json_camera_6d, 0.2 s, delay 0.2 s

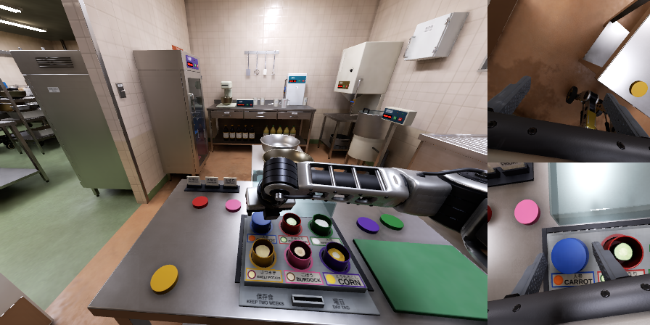R 57 142 477, -5 55 84, 100 -3 8, 69. L -445 123 226, -5 82 56, 95 -14 29, 110. Base. Camera 430, 0 -89 -45
{"right": {"position": [0.057, 0.142, 0.477], "rotation": [-0.069, -0.837, 0.543, 0.997, -0.033, 0.076], "gripper": 0.069}, "left": {"position": [-0.445, 0.123, 0.226], "rotation": [-0.321, -0.548, 0.772, 0.945, -0.140, 0.294], "gripper": 0.110}, "base": [0.000, 0.000, 0.000]}

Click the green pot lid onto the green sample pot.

{"right": {"position": [0.133, 0.121, 0.473], "rotation": [-0.067, -0.781, 0.621, 0.997, -0.031, 0.068], "gripper": 0.074}, "left": {"position": [-0.445, 0.123, 0.226], "rotation": [-0.322, -0.548, 0.772, 0.945, -0.140, 0.294], "gripper": 0.110}, "base": [0.000, 0.000, 0.000]}
